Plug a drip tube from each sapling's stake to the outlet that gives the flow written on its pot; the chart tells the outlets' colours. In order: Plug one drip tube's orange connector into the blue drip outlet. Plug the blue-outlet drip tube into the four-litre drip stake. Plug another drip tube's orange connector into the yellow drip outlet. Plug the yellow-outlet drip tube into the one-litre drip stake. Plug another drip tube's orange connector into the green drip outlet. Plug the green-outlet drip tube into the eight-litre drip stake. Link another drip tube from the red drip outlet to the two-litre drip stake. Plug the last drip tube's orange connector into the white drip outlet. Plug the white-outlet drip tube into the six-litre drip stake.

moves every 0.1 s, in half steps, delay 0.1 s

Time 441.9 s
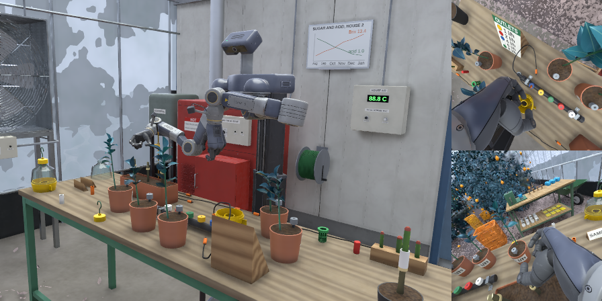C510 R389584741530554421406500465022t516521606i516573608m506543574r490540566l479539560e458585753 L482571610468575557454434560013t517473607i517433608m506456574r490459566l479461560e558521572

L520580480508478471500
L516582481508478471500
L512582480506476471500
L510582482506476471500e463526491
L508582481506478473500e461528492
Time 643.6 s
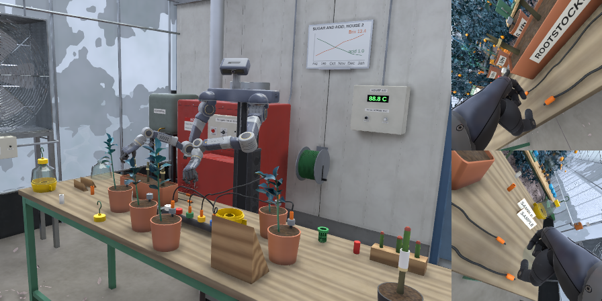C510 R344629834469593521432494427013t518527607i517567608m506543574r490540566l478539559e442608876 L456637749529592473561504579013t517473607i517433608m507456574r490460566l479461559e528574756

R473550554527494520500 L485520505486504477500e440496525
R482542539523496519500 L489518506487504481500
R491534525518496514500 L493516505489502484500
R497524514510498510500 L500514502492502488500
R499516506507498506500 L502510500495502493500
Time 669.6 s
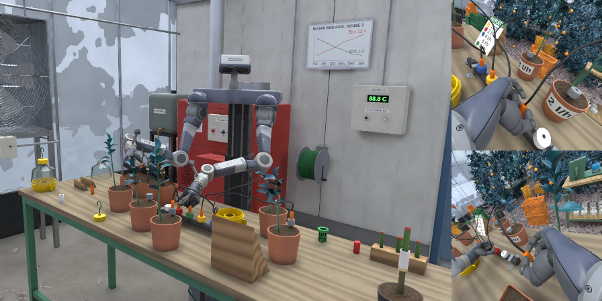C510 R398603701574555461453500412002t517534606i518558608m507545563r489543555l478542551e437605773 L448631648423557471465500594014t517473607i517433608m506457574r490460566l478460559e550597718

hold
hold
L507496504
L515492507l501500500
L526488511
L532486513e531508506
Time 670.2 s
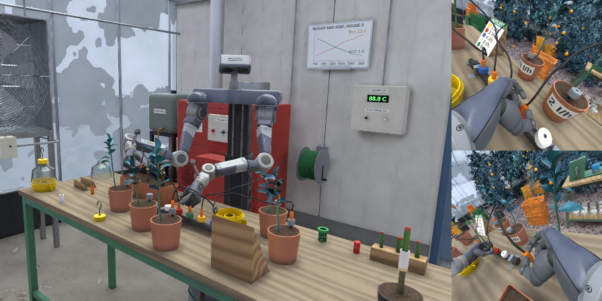C510 R398603701574555461453500412002t517534606i518558608m507545563r489543555l478542551e437605773 L451630649423557471465500594013t517473607i517433608m506457574r490460566l479461559e553598719

L525490509
hold
L502498502
hold
hold
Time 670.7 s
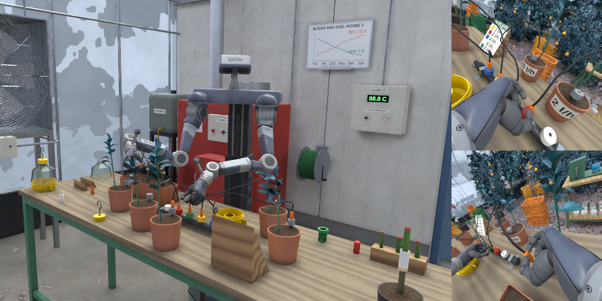C510 R398603701574555461453500412002t517534606i518558608m507545563r489543555l478542551e437605773 L454629650423557471465500594013t517473607i517433608m506457574r490460566l479461559e556599719

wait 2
R502496500
R498494500e491498504
R496490499e484498511
R494486499e478498516
R493484496e474498519
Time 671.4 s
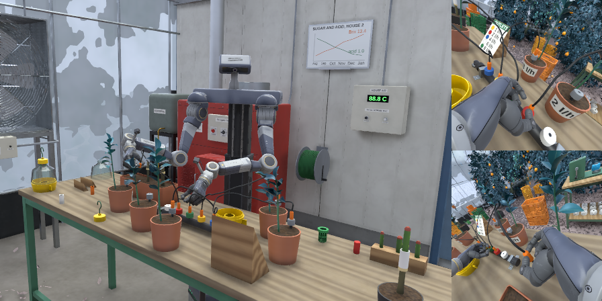C510 R397601701574555461454500411002t517534606i518558608m507545563r489543555l478542551e434605775 L454629650423557471465500594013t517473607i517433608m506457574r490460566l479461559e556599719

R495486497e473498523
R496488497e472500529
R498492500e472500535
R502496502e474498538
R505500503e478498538
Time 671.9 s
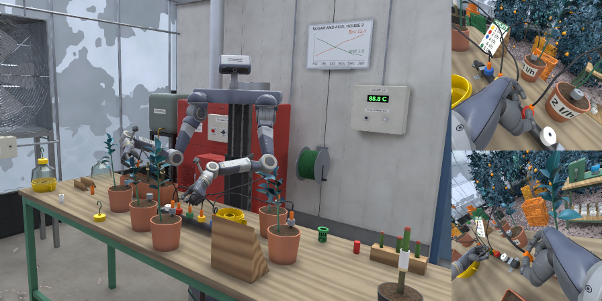C510 R395599700574555461453500411002t517534606i518558608m507545563r489543555l478542551e426604783 L454629650423557471465500594013t517473607i517433608m506457574r490460566l479461559e556599719

R507506504e482500539
R509510506e484500538
R509512506e489500534
R509512506e492500529
R509510506e494500521
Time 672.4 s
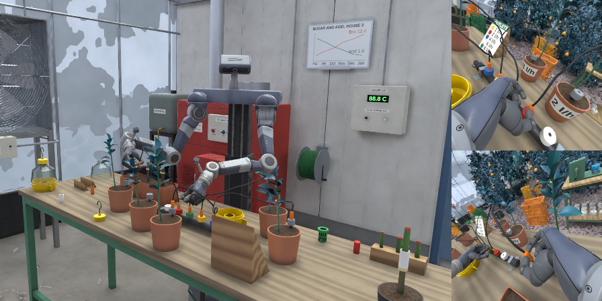C510 R396601701574555461453500412002t517534606i518558608m507545563r489543555l478542551e423604794 L454629650423557471465500594013t517473607i517433608m506457574r490460566l479461559e556599719

R507506506e497500516
R505502503e496498507
hold
hold
hold
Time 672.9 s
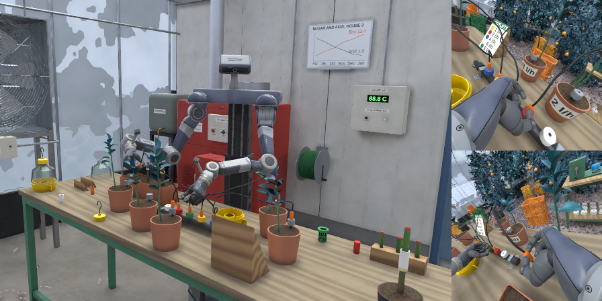C510 R397603701574555461453500412002t517534606i518558608m507545563r489543555l478542551e422604796 L454629650423557471465500594013t517473607i517433608m506457574r490460566l479461559e556599719

hold
hold
R504498501
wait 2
R504498503
Re490496510
Re476488526
R502496500e466480536
Re464476538
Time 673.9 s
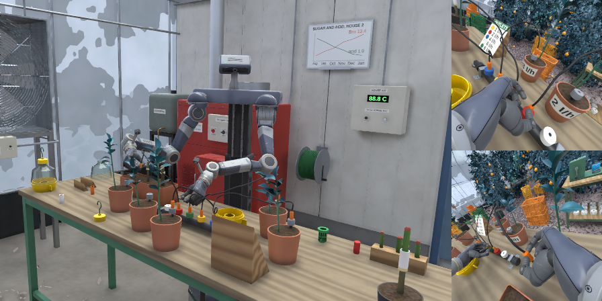C510 R398603701574555461453500411002t517534606i518558608m507545563r489543555l478542551e418602801 L454629650423557471465500594013t517473607i517433608m506457574r490460566l479461559e556599719

Re464472538
R504498503e462468537
Re462464535
Re461460533
Re459456530
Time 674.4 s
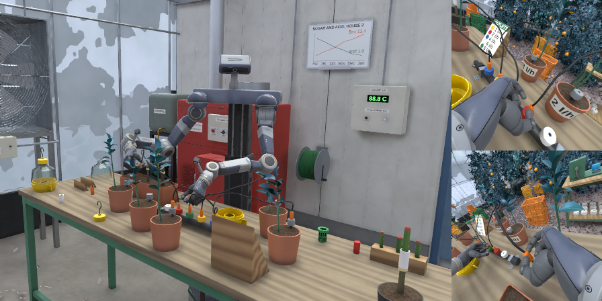C510 R398603701574555461453500412002t517534606i518558608m507545563r489543555l478542551e408593812 L454629650423557471465500594013t517473607i517433608m506457574r490460566l479461559e556599719

Re460452527
Re461448523
Re463446519
R504498501e465444513
Re465442509
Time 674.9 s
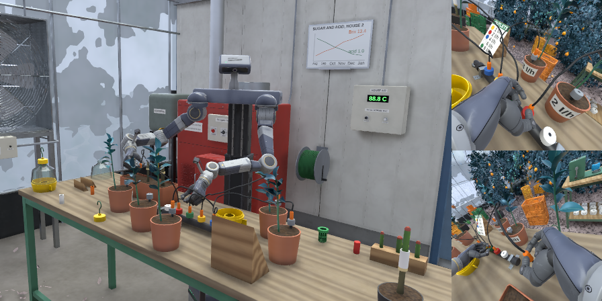C510 R398603701574555461453500412002t517534606i518558608m507545563r489543555l478542551e398579818 L454629650423557471465500594013t517473607i517433608m506457574r490460566l479461559e556599719

Re469442504
Re478454500
hold
hold
R507500483500502498500 L513494505500502500500
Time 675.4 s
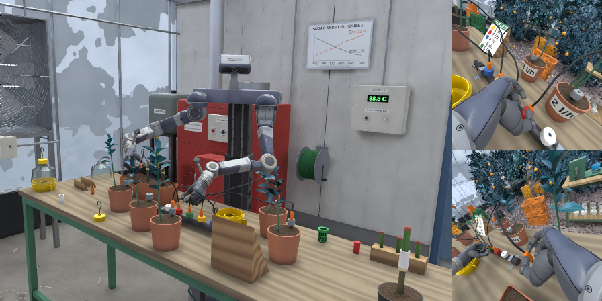C510 R398603701574555461453500412002t517534606i518558608m507545563r489543555l478542551e393570820 L454629650423557471465500594013t517473607i517433608m506457574r490460566l479461559e556599719

R514502462498504498500 L525488507500504502500
R521506445498506498500 L539486510500508502500
R524508431498508498500e493504444 L551484512500510502500
R527508418497510495500t502512495i503487491e495504432 L565484513500512502500e565508521
R526508409495512495500e499508422 L573484515500514502500e575502523
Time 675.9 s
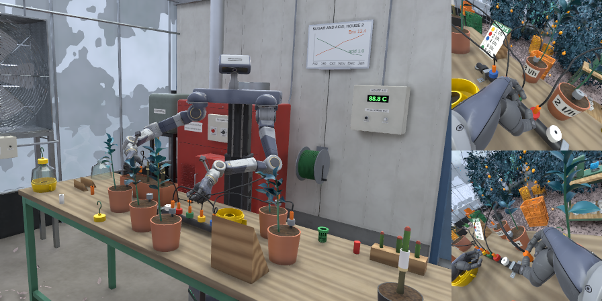C510 R401605687574552457449500414002t517534606i518558608m507545563r489543555l478542551e392571806 L463626653421556476471500596013t517473607i517433608m506457574r490460566l479461559e569602724

R527508406495514495500t502514493i504484489e506510418 L575484513500516502500
R525508405495514495500t502517491i504482487e513512415 L575486513500516502500
R523506409495512495500t502519489i505481485e517508414 L573488513500516502500
R521506415497510495500t502522487i505479483e521506417 L569490510502514502500
R519504426497510495500t503524485i506477481 L560492508502510500500
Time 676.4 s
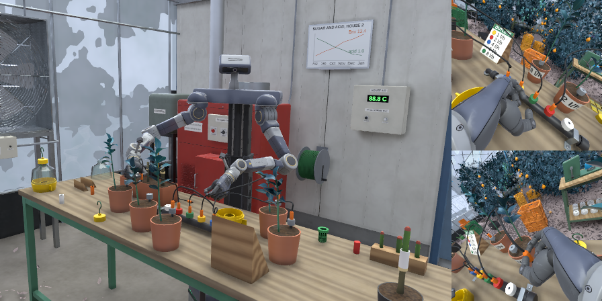C510 R407607661571546447440500420002t518534606i518557607m507545563r489543555l478542551e395573784 L483622656417555487485500599013t517473607i517433608m506457574r490460566l479461559e591597729

R515502438498508498500 L547494508500508500500
R509502455498506500500t502523486 L534496505500506500500
R506500471498504500500t502522487i506478483 L524498503500504500500
R503500486t501519489i505480485 L513498505
Rt501515492i504484488m500501499r500501499l500500499
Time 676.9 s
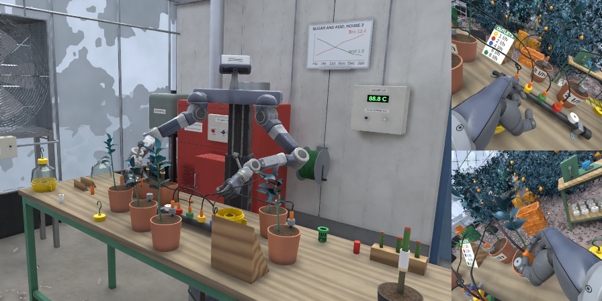C510 R410608646569544443436500423001t519535606i518557607m507545563r489543555l478542551e400575773 L493621657416554492491500600013t517473607i517433608m506457574r490460566l479461559e600591730

Rt500511495i503487491 L500498502
Rt500510496i503488492m500500499
hold
hold
R504498501m500500501r500500501l501500501
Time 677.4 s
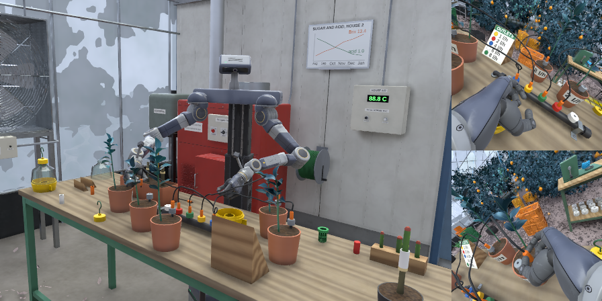C510 R410608646569544443436500423002t518534606i518557608m507545561r490544555l478542550e400575773 L493621657416554492491500600013t517473607i517433608m506457574r490460566l479461559e600591729

R514498493496500499500
R528500481492500498500
R541502470486500497500
R544504464482500498500
R539506471482500498500t500512495i503487491
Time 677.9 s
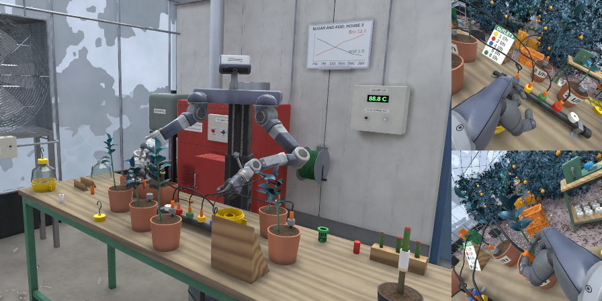C510 R417608640570538440436495423002t518534606i518557608m507546562r490544556l478542551e408582768 L493621657417555492491500600013t517473607i517433608m506457574r490460566l479461559e600591729

R526508483486500497500t500510496i503488492
R513510495492500498500
R506508499496502499500
Rt500510495
hold
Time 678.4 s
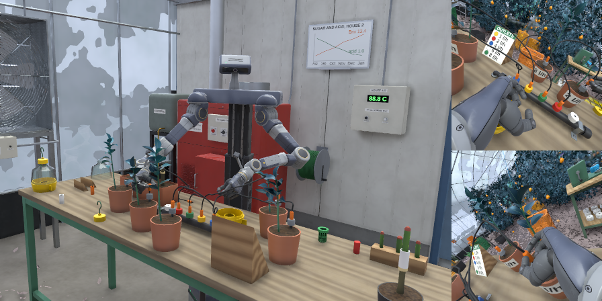C510 R422611636570532436436489424002t518534606i518557608m507546562r490544556l478542551e416588765 L493621657416554492491500600013t517473607i517433608m506457574r490460566l479461559e600591729

hold
R502498502
hold
hold
R501500504502498498500
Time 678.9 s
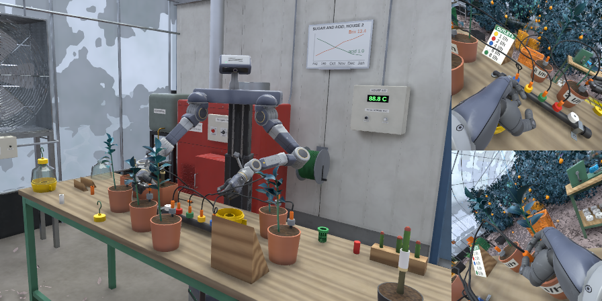C510 R422611636570532436436489424002t518534606i518557608m507546562r490544556l478542551e416588765 L493621657416554492491500600013t517473607i517433608m506457574r490460566l479461559e600591729

R499502504507498495500
R499504504
R500506502
R500512502
R499514504
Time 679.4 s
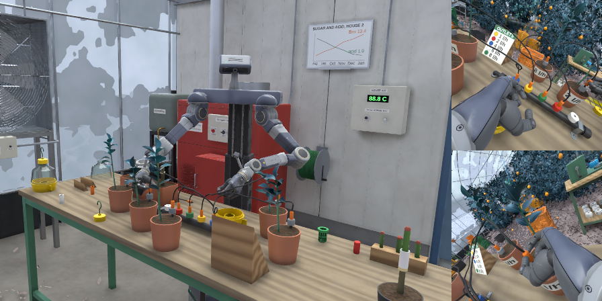C510 R422612636571533438436493423002t518534606i519557607m507546562r490544556l478542551e416587764 L493621657416554492491500600013t517473607i517433608m506457574r490460566l479461559e600591729

Rt500512495
Rt500515493i503485490
R502504502t500517491i504483488
Rt501520489i504481486
Rt501522487i504479484
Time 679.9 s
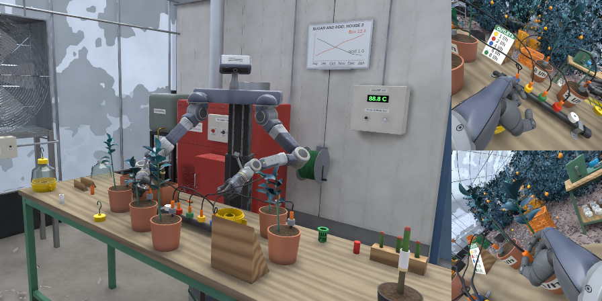C510 R421614636571533438436493423002t519534606i519557607m507546562r490544556l478542551e416588764 L493621657416554492491500600013t517473607i517433608m506457574r490460566l479461559e600591729

Rt501523486i505478482
hold
Rt502523485
R499508504
R499514504
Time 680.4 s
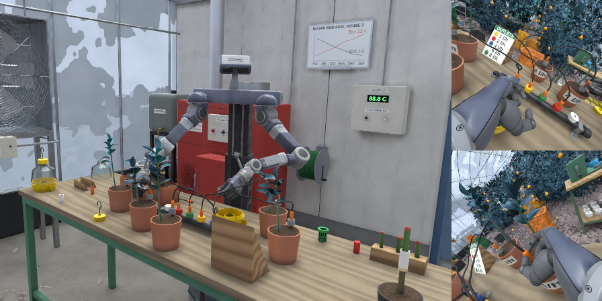C510 R422614636571533438436493423001t519535606i519557607m507546562r490544556l478542551e417588764 L493621657416554492491500600013t517473607i517433608m506457574r490460566l479461559e600591729

R499514504
hold
R500502502
R498494500e493490496
R498492500
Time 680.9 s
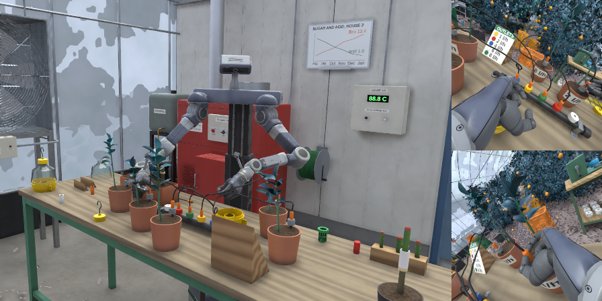C510 R421615636571533438437493423001t519535606i519557607m507546562r490544556l478542551e416587763 L493621657416554492491500600013t517473607i517433608m506457574r490460566l479461559e600591729

hold
hold
R502494502t501520489i505480485
Rt500509496i502490495
R502494502t500499500i501500500
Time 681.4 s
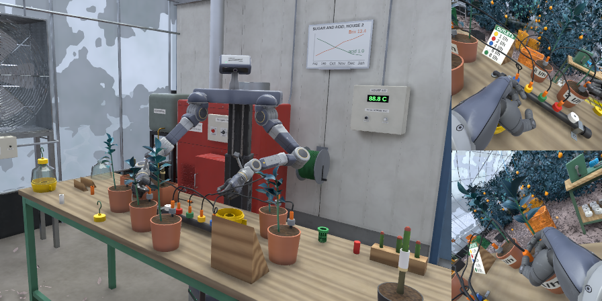C510 R422615636571533438436493423001t518535606i518557607m507546562r490544556l478542551e416587764 L493621657416554492491500600013t517473607i517433608m506457574r490460566l479461559e600591729

Rt500498500i500502500
Rt500498500i499503500
R500492500500500498500t500497499i499504500
R500484500503500496500t500494501i499506500m500499504r500498503l500498503
R500476502505500495500t499494501m500499506r500499503l500499503
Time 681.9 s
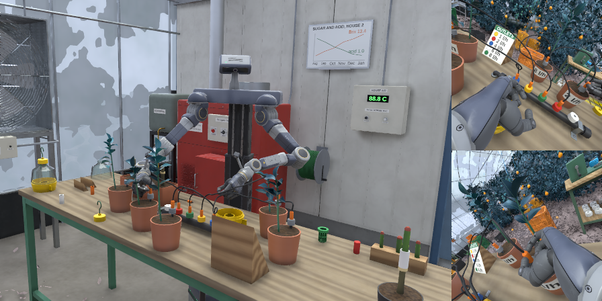C510 R422614637572532438436494423008t518530607i519561608m507546562r490544556l478542551e415587764 L493621657416554492491500600013t517473607i517433608m506457574r490460566l479461559e600591729

R499470504507500495500t499496499i499504500r500499505l500499503
R502474509507500495500t499499499m500500506r500499503l501498505
R503484507t500502499m500500505r500497504l501499503
Rt500503500m500499505r500498504l500500503
Rr500499505l500500502
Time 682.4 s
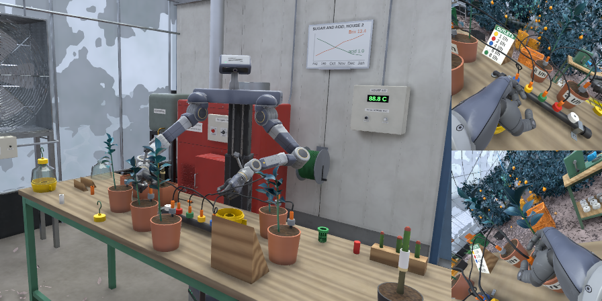C510 R422609637573533440436500423014t517526606i517566608m507544572r490540562l478540557e410582765 L493621657416554492491500600013t517473607i517433608m506457574r490460566l479461559e600591729

Rr500500502
Rr500500502
Rl501500501
R499496504
R499496506
hold
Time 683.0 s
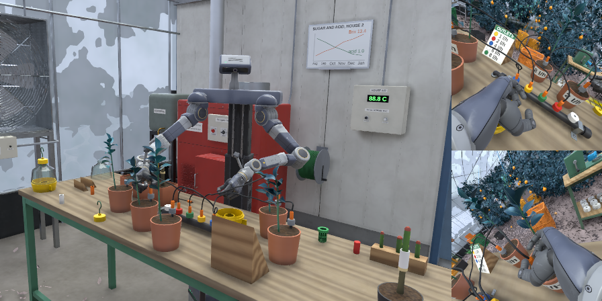C510 R422609637573533440436500423011t517528606i517566608m507543574r490540566l479540559e410582766 L493621657416554492491500600013t517473607i517433608m506457574r490460566l479461559e600591729

hold
hold
R505502505500500498500t500505500i500495500
R507504506
R505502505
Ri501495500
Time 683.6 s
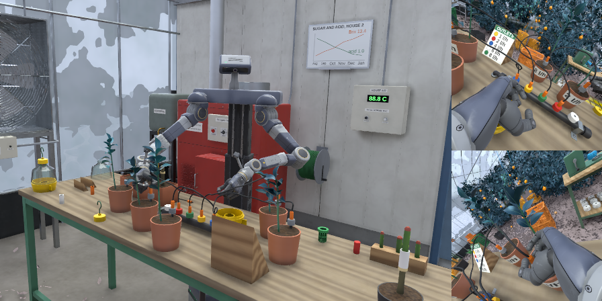C510 R422609638573532440436501423006t517532606i518562608m507543574r490540566l479540559e410583766 L493621657416554492491500600013t517473607i517433608m506457574r490460566l479461559e600591729

Rt500501500i501495500
Rt500501500i501495500
Rt500502500i500495500
Rt500503500i500495500
Rt500503500i500495500
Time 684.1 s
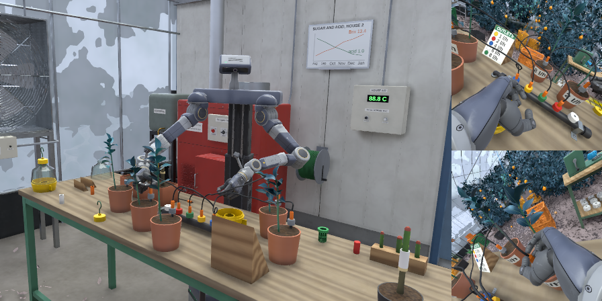C510 R423610638573532440436500423000t517535607i519555608m507543574r490540566l479540559e410583766 L493621657416554492491500600013t517473607i517433608m506457574r490460566l479461559e600591729

Rt500503500i501495499
Rt500503500i501495499
Rt500504499i501495498
Rt500505499i500499499
Rt500504497i500495497
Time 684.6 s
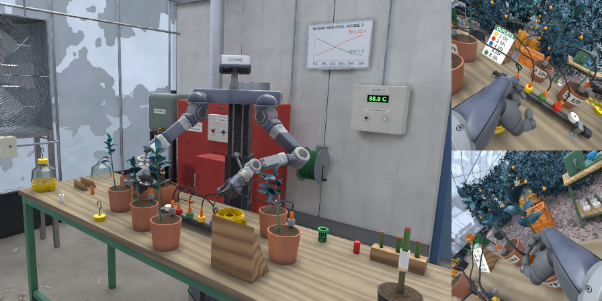C510 R422610638573532440436500423000t518537607i519552609m507543574r490540566l479540559e410583766 L493621657416554492491500600013t517473607i517433608m506457574r490460566l479461559e600591729

Rt502514491i503486490m500500498r500501498l500500499
Rt503522483i505478482m500500497r500500497l500500497
R503502505t504526480i506476478m500500497
R503508507m500500497r500500497
R503512507m500500497r500500497l501501498
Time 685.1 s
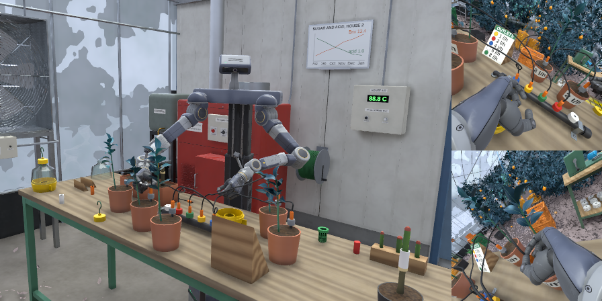C510 R423610638573532440436500423000t518538607i519552608m507544571r490540563l479540557e410584766 L493621657416554492491500600013t517473607i517433608m506457574r490460566l479461559e600591729

R503514505m500500497l501501498
R501516504m500500497r500500497l501501498
Rm500500497l500500498
Rm500500497r500501497l500500498
Rm500500497l500500498
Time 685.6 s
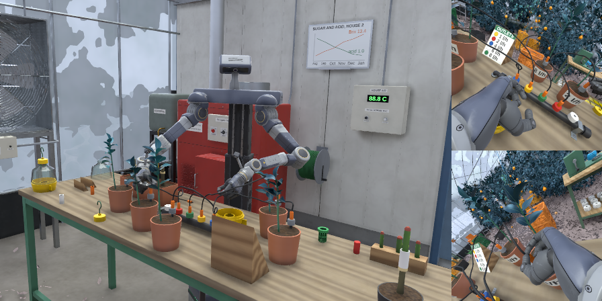C510 R423610638573532439436500423000t518538606i519552608m507544566r490540559l479541554e411584766 L493621658416554492491500600013t517473607i517433608m506457574r490460566l479461559e600591729

Rm500501498r500501498l500501498
R503514505m500501498r500501498
hold
R503516505r500501499
R502522502r499502499
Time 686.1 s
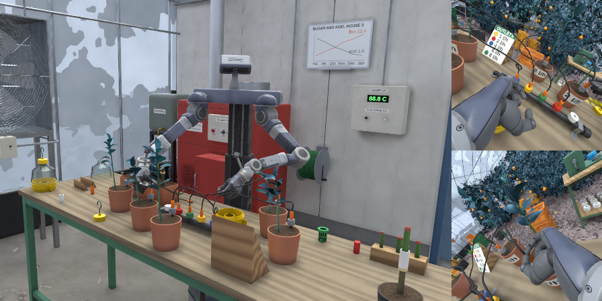C510 R423610638573532439436500423000t518538606i519552608m507545563r490541556l478542551e411584766 L493621657416554492491500600013t517473607i517433608m506457574r490460566l479461559e600591729

R502532502i506476479
R503548505
R505560507
R506564509
R504560509
